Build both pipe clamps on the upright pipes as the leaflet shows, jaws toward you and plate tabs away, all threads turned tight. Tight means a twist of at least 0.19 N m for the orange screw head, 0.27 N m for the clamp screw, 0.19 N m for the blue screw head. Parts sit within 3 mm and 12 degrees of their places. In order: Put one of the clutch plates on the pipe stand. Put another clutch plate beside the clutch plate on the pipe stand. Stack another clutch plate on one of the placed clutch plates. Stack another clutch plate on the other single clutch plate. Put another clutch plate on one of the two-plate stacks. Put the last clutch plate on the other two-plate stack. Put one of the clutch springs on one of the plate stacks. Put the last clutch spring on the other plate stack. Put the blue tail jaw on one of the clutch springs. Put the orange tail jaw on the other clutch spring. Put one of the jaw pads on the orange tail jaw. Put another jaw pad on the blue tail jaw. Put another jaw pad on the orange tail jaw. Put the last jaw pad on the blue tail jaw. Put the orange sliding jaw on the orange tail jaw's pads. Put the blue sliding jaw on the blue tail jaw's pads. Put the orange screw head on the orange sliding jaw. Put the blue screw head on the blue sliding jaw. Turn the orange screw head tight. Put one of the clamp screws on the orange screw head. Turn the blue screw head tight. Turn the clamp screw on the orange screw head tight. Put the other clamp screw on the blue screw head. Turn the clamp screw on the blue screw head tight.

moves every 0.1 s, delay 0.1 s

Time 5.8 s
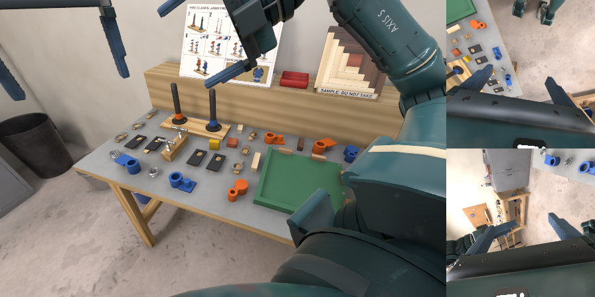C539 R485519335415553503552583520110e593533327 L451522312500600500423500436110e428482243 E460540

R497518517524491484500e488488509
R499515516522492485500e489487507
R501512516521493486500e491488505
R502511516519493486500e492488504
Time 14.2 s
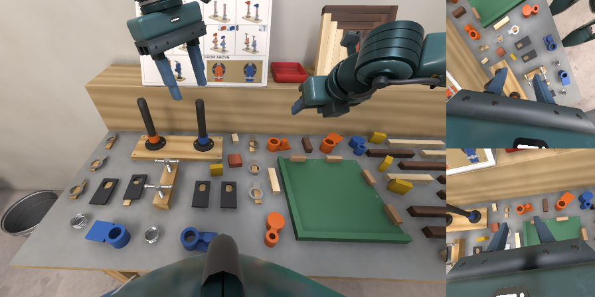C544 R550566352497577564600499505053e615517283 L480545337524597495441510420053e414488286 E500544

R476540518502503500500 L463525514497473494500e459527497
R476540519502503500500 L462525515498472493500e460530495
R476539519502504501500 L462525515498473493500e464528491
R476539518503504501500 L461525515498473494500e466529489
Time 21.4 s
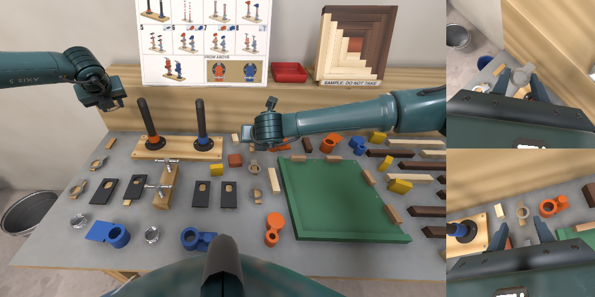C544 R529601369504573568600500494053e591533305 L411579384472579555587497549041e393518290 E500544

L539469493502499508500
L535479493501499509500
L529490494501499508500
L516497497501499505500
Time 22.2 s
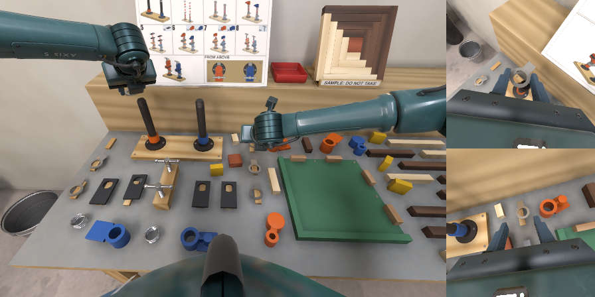C544 R529601369504573568600500494053e591533305 L431564380458571557585510552041e405508296 E500544

L501500500
L501500500
hold
hold
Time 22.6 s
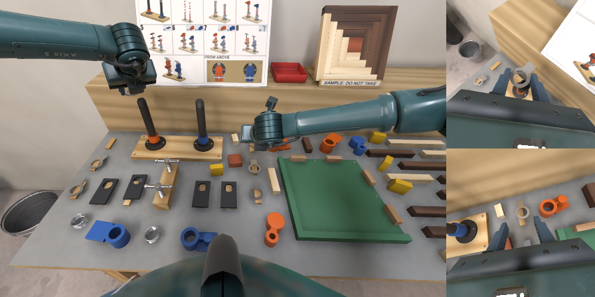C544 R529601369504573568600500494053e591533305 L432564380458571557585509551041e406508296 E500544

R501502504 L505503500
R502505509 L509506500
R502507513 L510507500499499500500
R501508515500501500500 L509507499
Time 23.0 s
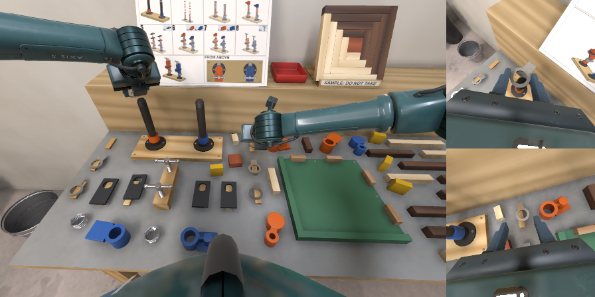C544 R529603371504573568600500494053e590534305 L434566380458571557585510552041e407508297 E500544

R502509516 L505508499500499500500
R502509517 L501510500
R502510516 L500510500e502502502
R501509513500501500500 L500512500e502502502
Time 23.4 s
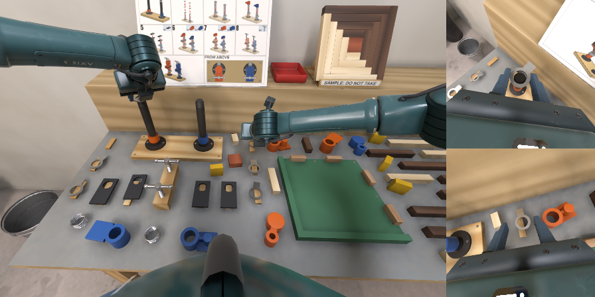C544 R530607379505573568600500493053e587537307 L436570380457571556584510553041e409510299 E500544

R501509509 L501517500e501506503
R501509506 L500525500e501511505
R501509504 L500531500e502513506
R500509502 L500534500e502517507
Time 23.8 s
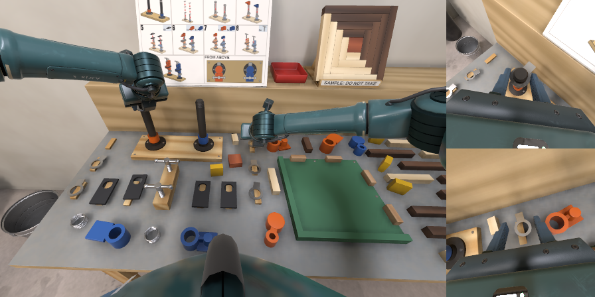C544 R531611382506573568600500492053e585540308 L436581380457571556584510553041e410514301 E500544

R500509501 L500535500e499524507
R500509500 L500536500e498527506
R500508500 L500535500e501524506
R500509500 L500533500e504517505
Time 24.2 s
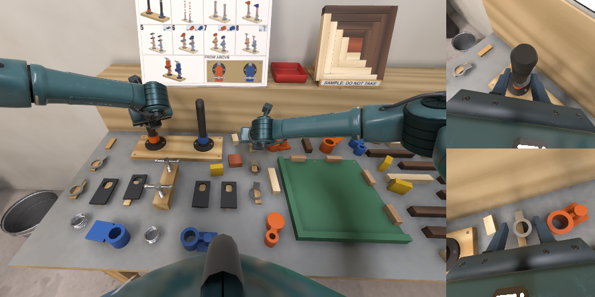C544 R531615383506573568600500492053e584542308 L436594380457571556584510553041e410522303 E500544

R500509500 L500525500
R500508500 L500517500
L501508500
R500501500
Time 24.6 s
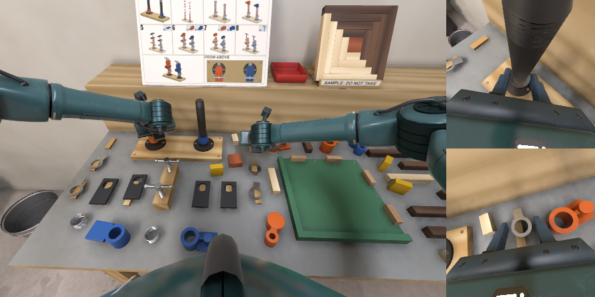C544 R531618383506573568600500492053e583544308 L436604380457571556584510553041e412529305 E500544

hold
R500500500500500500479 L500500499500500500517
hold
hold
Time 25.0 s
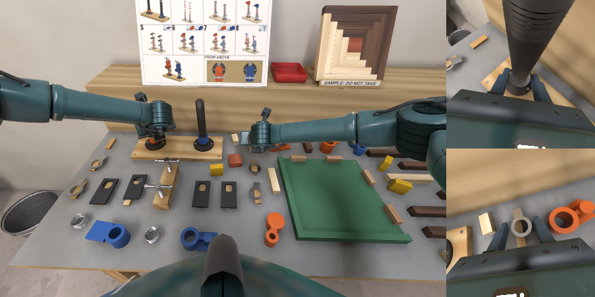C544 R531618383506573568600500492047e583544308 L436604380457571556584510553050e412529305 E500544

hold
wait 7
L499500500
hold
hold
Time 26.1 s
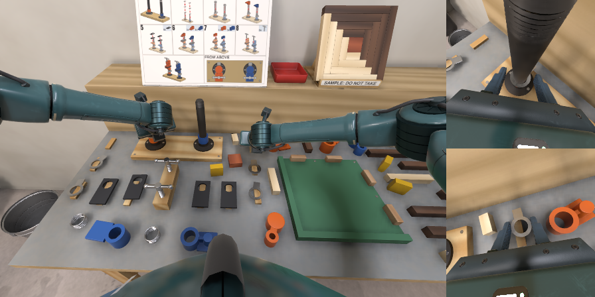C544 R531618383506573568600500492041e583544308 L436604380457571556584510553058e412529305 E500544

hold
R500486500 L506490491500501499500
R499470500 L508480480500502499496
R492457498e501474500 L496481468500505499500e492490495
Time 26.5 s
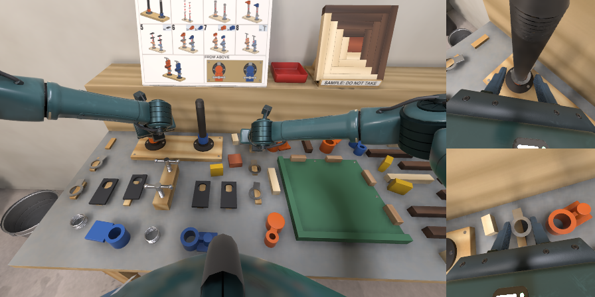C544 R530614383506573568600500492041e584543308 L438602377458571556585509552058e411528304 E500544

R482454497e493472502 L481490461500510498500e453494470
R473454497e486475504 L469497459501514496500e437506455
R468457496500501500500e481479504 L465502460501514495500e436515445
R468458495e478480504 L464503464500515496500e443520437
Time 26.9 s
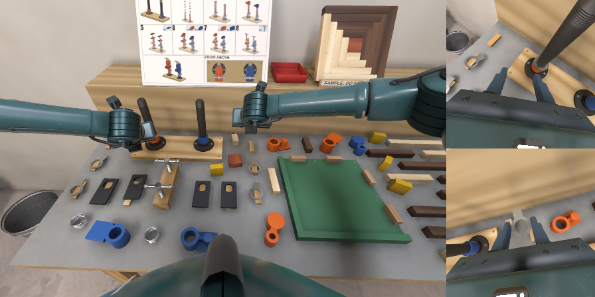C544 R520592381506573568600500491041e579530309 L427598358472572564593504536054e386527286 E500544

R468458496500501500500e476480503 L461504467500516497500e449524428
R466459496e474480502 L457504473500517497500e460525423
R466460495 L454504480500518498500e473520426
R465462495 L453505489500518499500
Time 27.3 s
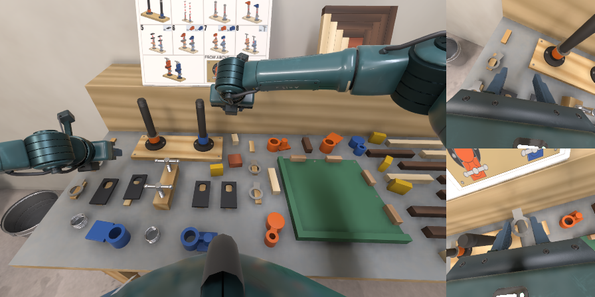C544 R507576380506573568600500491041e571523310 L411599347490573568599501514054e371535262 E500544

R464465495500501500500 L454504497500518500500
R460474495 L460503500499516500500
R457483495501501500500 L468501501500512500500
R462497495 L482500501500507500500
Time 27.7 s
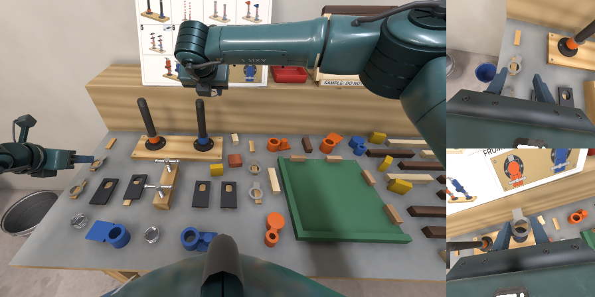C544 R487562377507573568599500489041e552517309 L391601345509573567599499487054e366540240 E500544

R471508496 L494501500500503501500
R485509498500500500500 L500501500500501501500
R495503500
R500500500
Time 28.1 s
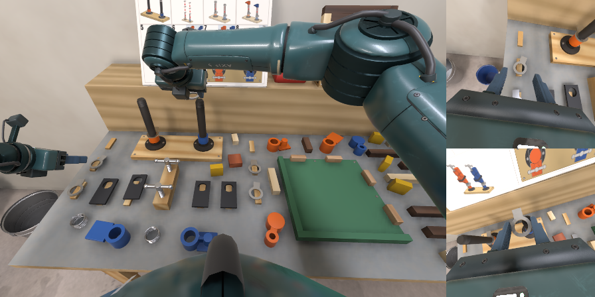C544 R479564376508573568599500489041e544519309 L390601345511573567599500484054e366540239 E500544

hold
R501500501
R504502504 L501502503
R508505507500501500500 L502504507
R510507509 L503507511500499500500
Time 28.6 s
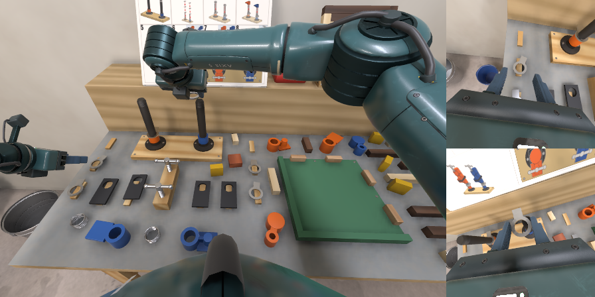C544 R480564376508573568599500489041e544519309 L390601346511573567599500484054e366540240 E500544

R508507509 L502509513
R505507505 L503510515500499500500
R502509501 L503510515
R500510500 L503510512500499500500
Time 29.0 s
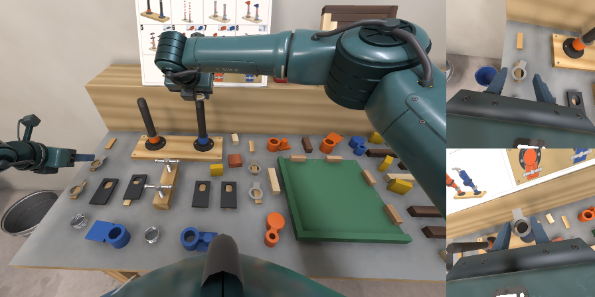C544 R483568380508573568599500488041e546521310 L391605351510573567599500486054e367538247 E500544

R499511500 L502510509
R499517500 L501509506
R500524500 L501508504
R500530499 L500508503
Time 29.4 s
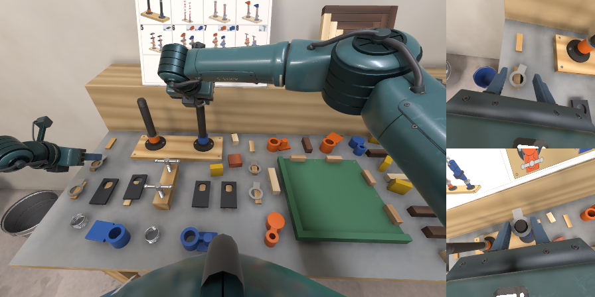C544 R483573380508573568599500488041e546524310 L392609356509573567599500487054e368538254 E500544

R500534499 L500508502
R499536500 L500508501
R500536500 L500509500
R500534500 L500509500
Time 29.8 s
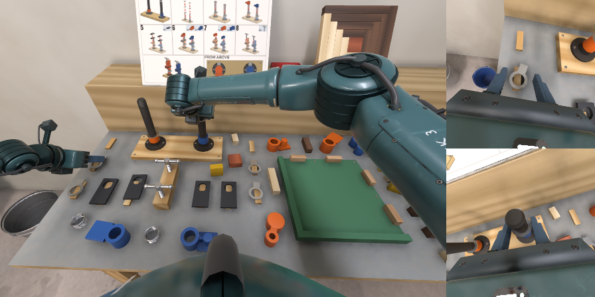C544 R483588380508573568599500488041e545531311 L392613357509573567599500487054e369539256 E500544

R500533500 L501508500
R500527500 L500508500
R500518499 L500507500
R500509499
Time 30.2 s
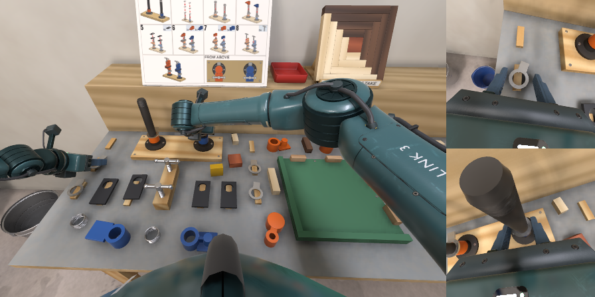C544 R484603380508573568599500488041e543540311 L392617357509573567599500487054e369540258 E500544

L500501500
hold
R500499500499501500517 L500500500500500500478
hold
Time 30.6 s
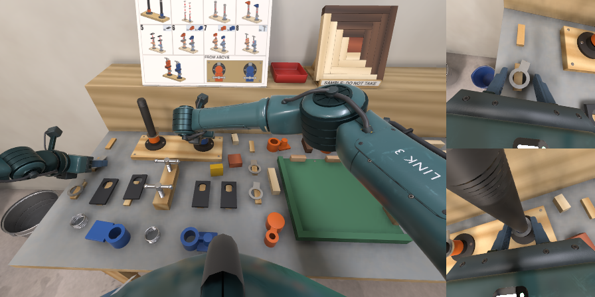C544 R484604380508573568599500488041e543541311 L392618357509573567599500487054e369540258 E500544

R500500500500500500500
hold
hold
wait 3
R499490491 L500485500
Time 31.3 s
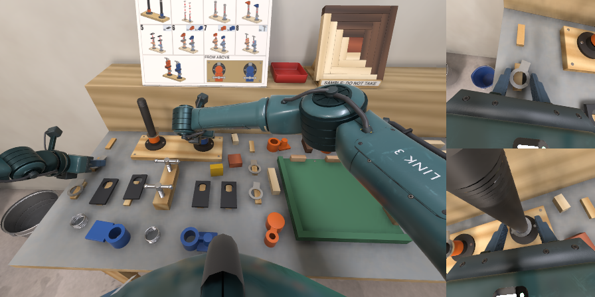C544 R484604380509573568599500488058e543541311 L392618357509573567599500487040e369540258 E500544

R501481480500498500496e513480502 L501470501500499500500e498496494
R513481473500493500500e531476504 L508459503500498500500
R527488471500489500500e549479503 L516455506500497500500
R537496473500485501500e560482499 L524455510500495500500
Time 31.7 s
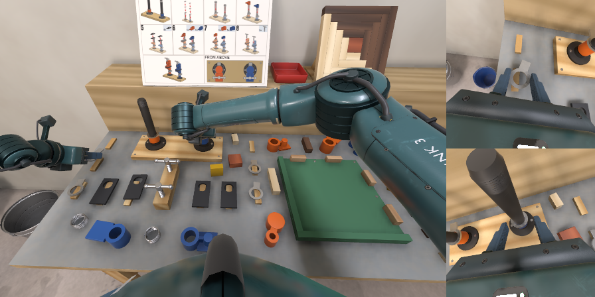C544 R486599372506573568600499492054e550534312 L394607357508573568599500488040e369538255 E500544

R541501474500483500500 L529457512500494500500
R543504475500482500500 L531458514500494500500
R542505475499482500500 L531460513500494500500
R542505475499482500500e559494478 L531460513500494500500
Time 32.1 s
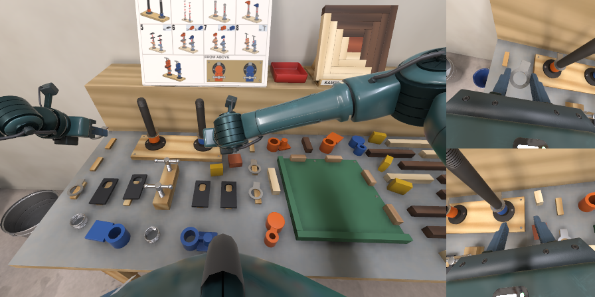C544 R505598359486573567598500520054e583528308 L407585363502573568600500498040e371533262 E500544

R542505474500482500500e556494473 L532460514500494500500
R542505474500483500500e557498467 L533461514500494500500
R541505475499483499500e554508462 L535465515500493500500
R534504479500486499500e545512463 L538476516500492500500e527480535
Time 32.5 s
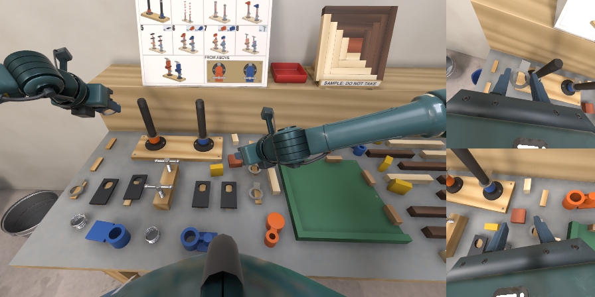C544 R523600348469573561589500545054e608528293 L421568369495573568600500507040e379525276 E500544

R525503485500490500500e532511470 L541486517500492500500e531482536
R513502493500495500500e516506484 L534500514501493500500e528490530
R503501498 L525510510501495500500
L512509506
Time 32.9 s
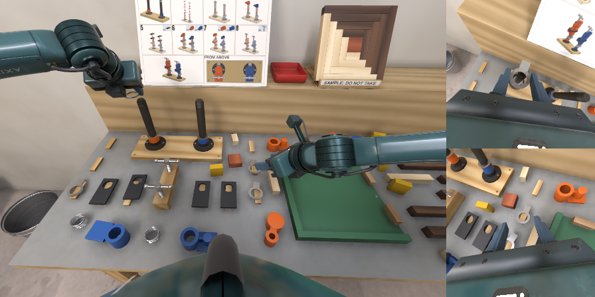C544 R532601342462573557583500556054e616531285 L437564375487573567598500519040e390520289 E500544

L504503502
hold
hold
R498503504 L495502508499501500500
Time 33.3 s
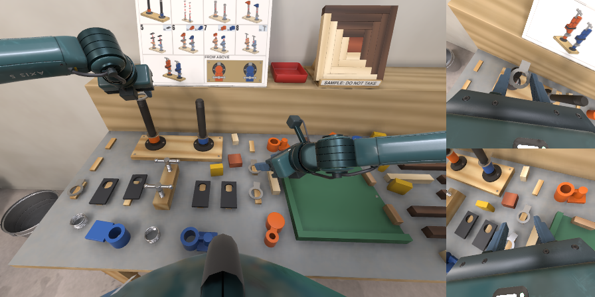C544 R532601342462573557583500556054e617531285 L439566376487573567598500519040e391520290 E500544

R496506508 L490505514499502500500
R494509511 L493508510500502500500
R492510513 L498509503
R492511513 L500510500
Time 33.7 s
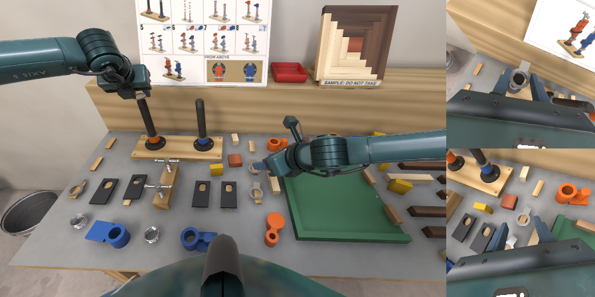C544 R530604346462573557583500556054e613533289 L436568380488573567599500517040e391522290 E500544

R493512513 L500511500
R495512509499500500500 L500516500
R496510506 L500523499
R498509504 L500529500
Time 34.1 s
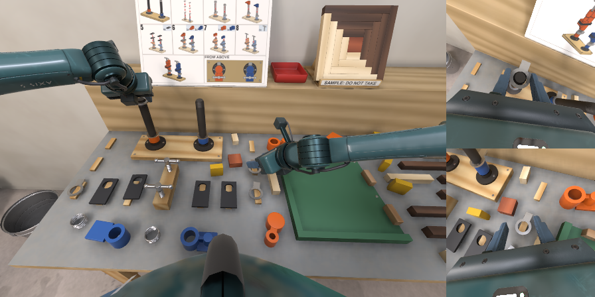C544 R527609350462573556583500556054e610535292 L436573380488573567599500517040e391524291 E500544

R499509502 L500533500e502510504
R500509501 L500534500
R500509501 L500534500
R500510500 L500534500
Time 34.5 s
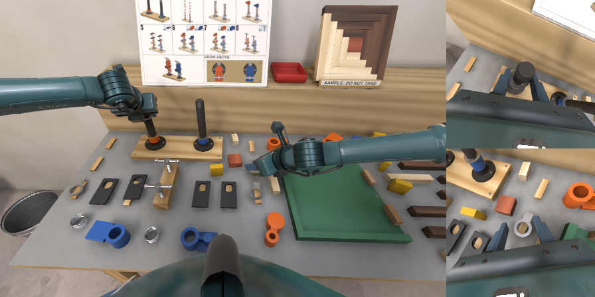C544 R527613352462574556583500556054e609538294 L436587380488573567598500517040e392529292 E500544

R500510500e499504501 L500532499
R500509500e498502502 L500525499
R500508500 L500516500
R500504500 L500507500
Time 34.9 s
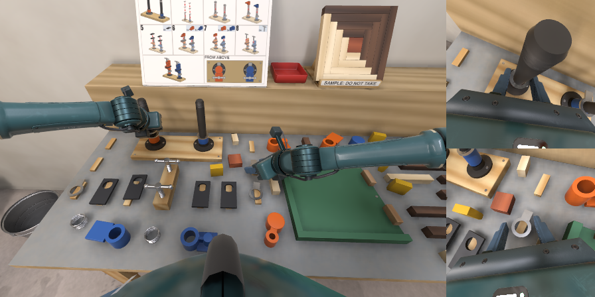C544 R527617352462574556583500556054e608540294 L436600380488573567598500517040e393535294 E500544

hold
hold
R500500500500500500479 L500500500499500500518
hold
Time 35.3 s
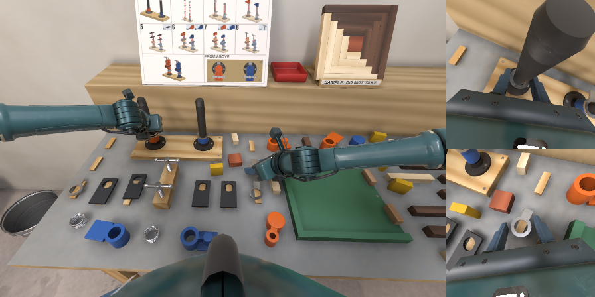C544 R527617352462574556583500556054e608541294 L436602380488573567599500517040e393536294 E500544

L501500500500500500500
hold
hold
hold
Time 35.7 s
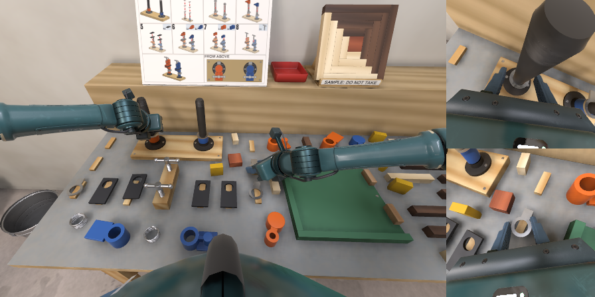C544 R527617352462573556583500556041e608541294 L436602380488574567598500517058e393536294 E500544

R500485500 L501491491
R498468501 L500482480500500500496e488488489
R490457505 L491481470500498500500e482488482
R482455511 L482488463500497500500e476492474
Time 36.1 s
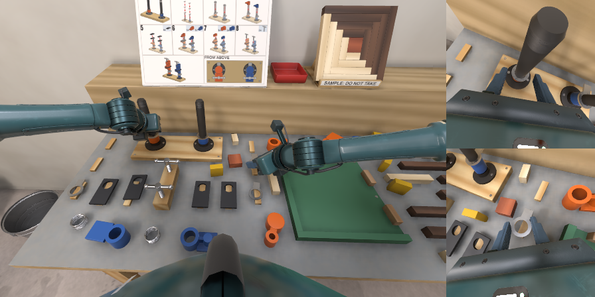C544 R526609352462573556583500556041e608537294 L436598375488573567598500517054e391535292 E500544

R474457516500499500500 L474497460500497500500
R470457519e473469513 L469501461500496500500
R468459520 L467505461499495500500
R468460520 L467506462499495500500
